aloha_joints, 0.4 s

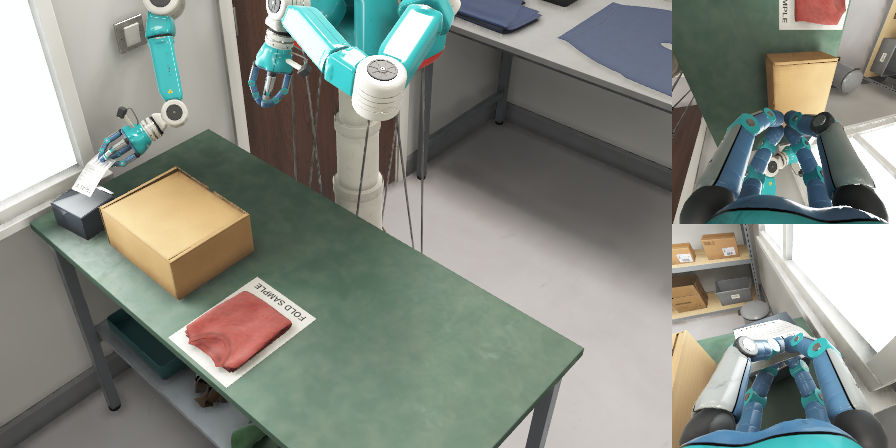R joints 62 35 -115 74 -10 -67 -84, 600 -302 154, 92 -22 -33, -40 -63 -67, 0, tips 0 -7 121, 7 0 122, 0 6 123, -6 0 122. L joints 70 42 -55 130 -111 103 144, 374 113 410, 33 -7 -94, 63 76 16, 5, tips 0 9 123, 9 0 124, 0 -9 123, -9 0 123. Torso joints 657. Base. Camera 1192 1290 1257, -50 -58 -64, -74 67 -3
[1.223, 0.731, -0.959, 2.275, -1.933, 1.796, 2.511, 0.04, 0.000, 0.009, 0.123, 0.009, 0.000, 0.124, 0.000, -0.009, 0.123, -0.009, 0.000, 0.123, 1.087, 0.611, -2.013, 1.299, -0.178, -1.163, -1.467, 0.00, 0.000, -0.007, 0.121, 0.007, 0.000, 0.122, 0.000, 0.006, 0.123, -0.006, 0.000, 0.122, 0.657, 0.000, 0.000, 0.000]

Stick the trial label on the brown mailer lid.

[1.224, 0.732, -0.958, 2.275, -1.931, 1.797, 2.511, 0.03, 0.000, 0.010, 0.123, 0.009, 0.000, 0.124, 0.000, -0.008, 0.123, -0.009, 0.000, 0.123, 1.153, 0.641, -1.976, 1.461, -0.094, -1.293, -1.548, 0.00, 0.000, -0.001, 0.118, -0.006, 0.003, 0.115, 0.000, -0.009, 0.113, 0.011, 0.002, 0.111, 0.656, 0.000, 0.000, 0.000]
